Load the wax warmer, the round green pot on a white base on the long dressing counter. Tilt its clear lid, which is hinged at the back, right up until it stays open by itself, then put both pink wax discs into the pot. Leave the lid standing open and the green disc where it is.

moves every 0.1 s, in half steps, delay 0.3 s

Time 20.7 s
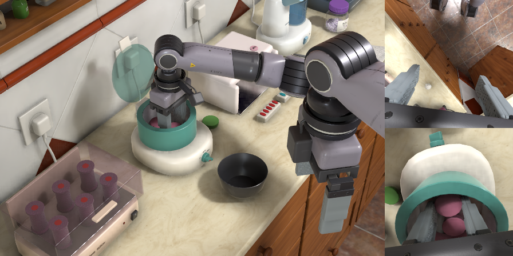C541 R481735518500600500439500421042e552694514 L536651385501600500515499401094e581611331

R500502500500500500510
R500502500500500500506
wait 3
R500500500
R499486502502500501500
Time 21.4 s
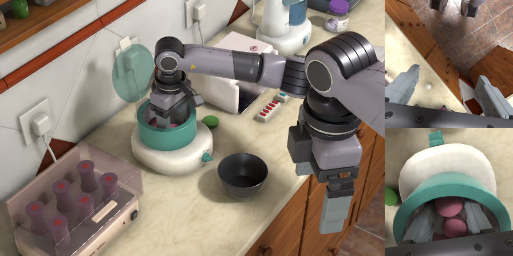C541 R481735518500600500439500421048e552694514 L536651385501600500515499401094e581611331

R496462503503500504500
R496436503506500506500
R500418500508500509500
R513414489511500513500
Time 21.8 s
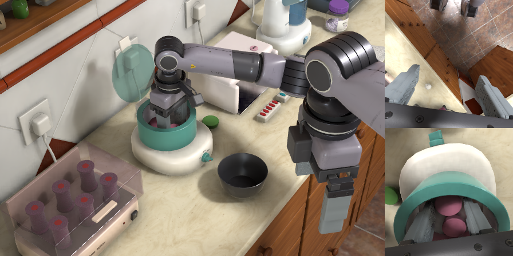C541 R481734518500600500439500421048e552694514 L536651385501600500515499401094e581611331

R534422473514500520500e546474540
R554438457517500523500
R570450445517500523500
R577458438517500523500
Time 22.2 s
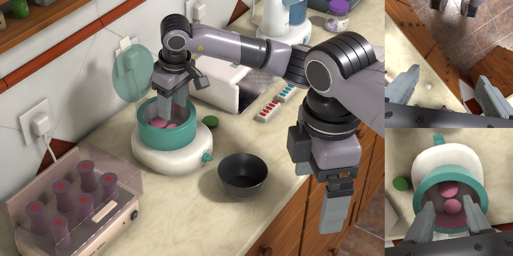C541 R482717517491599507439500421048e554689517 L536651385501600500515499401094e581611331

R577462438518498521500
R568466444514498520500
R551474458512500516500
R533484475507500508500
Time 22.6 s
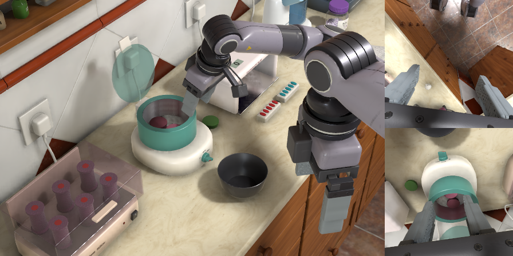C541 R497706506474594521439500421048e568684526 L536651385501600500515499401094e580611331

R513494489503500504500
hold
hold
R500500500
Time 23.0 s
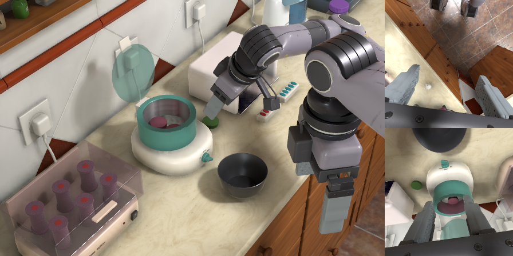C541 R507701499464589528439501421048e575679529 L536651385501600500515499401094e581611331

hold
hold
R498498499
hold
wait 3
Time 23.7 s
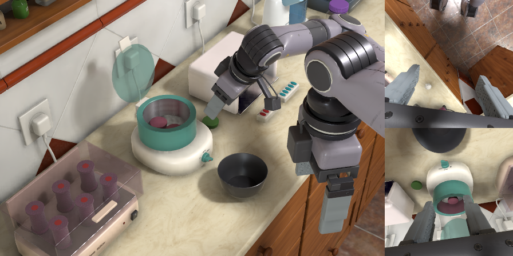C541 R507701498464589528439500421048e575679529 L536651385501600500515499401094e581611331

hold
hold
hold
hold
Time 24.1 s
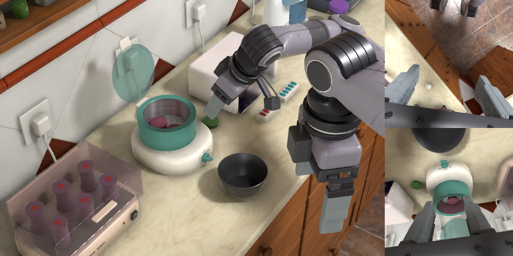C541 R506701498464589528439500421048e575679529 L536651385501600500515499401094e581611331

hold
hold
hold
hold
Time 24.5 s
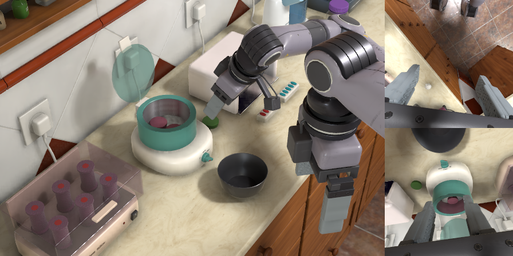C541 R506701498464589528439500421048e575679529 L536651385501600500515499401094e581611331

done
